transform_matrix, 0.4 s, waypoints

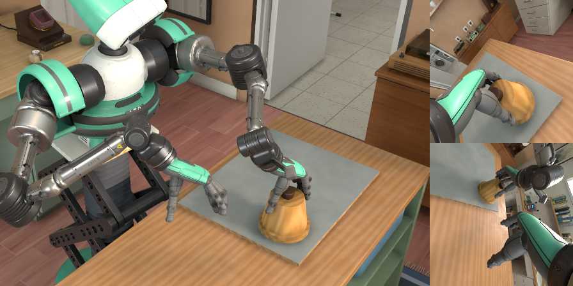R 520 -177 1039, 30 -17 -94, 49 87 1, 93, tips 15 -8 124, 21 98 127, 4 102 125, -12 102 122, -27 100 104. L 593 66 972, 0 -1 -100, -23 -97 1, 96, tips 16 10 124, 21 -102 125, 5 -104 125, -12 -105 122, -28 -100 104. Base. Camera 1216 -888 1877, -56 62 -55, 73 69 3
right matrix: -0.816 0.494 0.302 0.520 0.465 0.870 -0.165 -0.177 -0.344 0.006 -0.939 1.039; gripper: 0.093; thumb: 0.015 -0.008 0.124; index: 0.021 0.098 0.127; middle: 0.004 0.102 0.125; ring: -0.012 0.102 0.122; little: -0.027 0.100 0.104
left matrix: 0.972 -0.235 -0.002 0.593 -0.235 -0.972 -0.013 0.066 0.001 0.013 -1.000 0.972; gripper: 0.096; thumb: 0.016 0.010 0.124; index: 0.021 -0.102 0.125; middle: 0.005 -0.104 0.125; ring: -0.012 -0.105 0.122; little: -0.028 -0.100 0.104
base: 0.000 0.000 0.000

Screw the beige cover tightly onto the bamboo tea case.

right matrix: -0.816 0.494 0.302 0.520 0.465 0.870 -0.166 -0.177 -0.344 0.005 -0.939 1.039; gripper: 0.094; index: 0.021 0.102 0.126; little: -0.028 0.102 0.104
left matrix: 0.972 -0.235 -0.002 0.593 -0.235 -0.972 -0.013 0.067 0.001 0.014 -1.000 0.971; gripper: 0.090; thumb: 0.015 0.008 0.125; index: 0.021 -0.095 0.126; middle: 0.004 -0.097 0.125; ring: -0.012 -0.099 0.122; little: -0.028 -0.096 0.106
